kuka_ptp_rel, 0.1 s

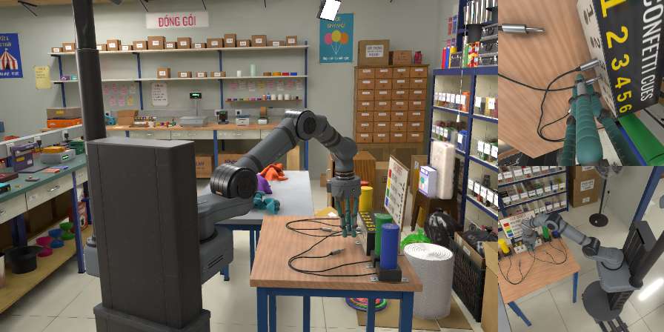R joints 22 3 53 72 -21 60 -82, 637 -270 47, 3 -8 -100, 69 -72 8, 20. Torso joints 724. Base. Camera -798 -632 591, 87 46 -20, 46 -89 -2

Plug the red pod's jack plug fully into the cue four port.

PTP_REL {A1 0.48, A2 0.03, A3 0.45, A4 -0.89, A5 -0.30, A6 0.09, A7 -0.86}
GRIP(9.0)
